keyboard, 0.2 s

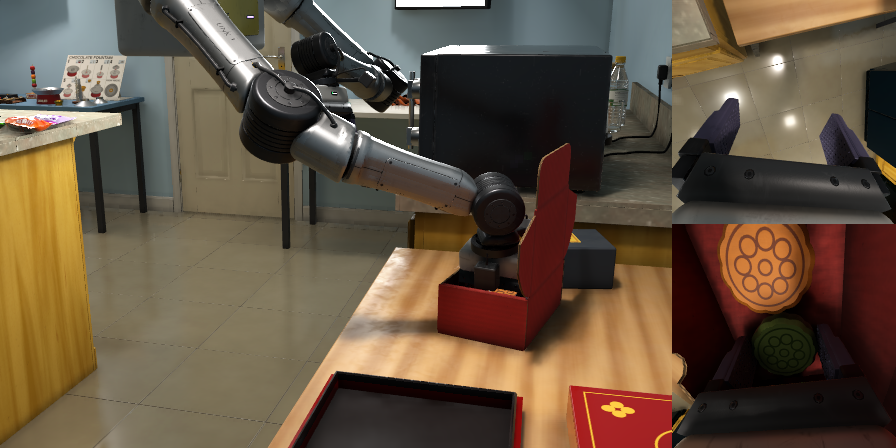R 240 427 1051, 9 98 15, 87 0 -50, 71. L -8 233 1440, 19 93 -30, -62 -12 -78, 94. Base. Camera 453, 0 27 96, 100 0 0

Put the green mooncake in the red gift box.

R> z11
